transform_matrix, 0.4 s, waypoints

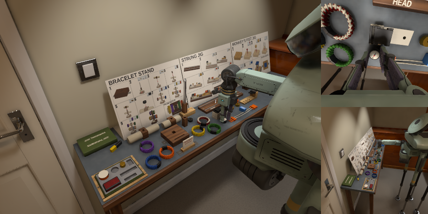R 497 -377 851, 0 0 -100, -11 -99 0, 28. Base. Camera 162 450 1474, 58 -61 -54, -74 -66 -5
matrix: 0.994 -0.107 -0.002 0.497 -0.107 -0.994 0.001 -0.377 -0.002 -0.001 -1.000 0.851; gripper: 0.028
base: 0.000 0.000 0.000

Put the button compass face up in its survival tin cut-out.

matrix: 0.998 -0.026 0.060 0.501 -0.021 -0.996 -0.089 -0.373 0.062 0.088 -0.994 0.913; gripper: 0.020
